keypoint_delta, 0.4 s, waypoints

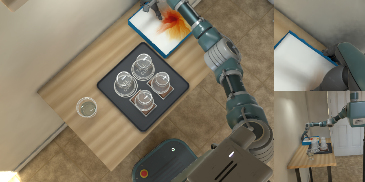R 75 1179 634, 18 97 -18, -68 26 68, 90, tips 15 -4 125, 21 101 126, 4 99 125, -13 99 122, -28 99 105. Base. Camera 1224, 1 97 23, 100 -1 0

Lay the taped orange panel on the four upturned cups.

R605500397499501504506500497t500502500i500498501m500497500r500497500l500498501 B500500500
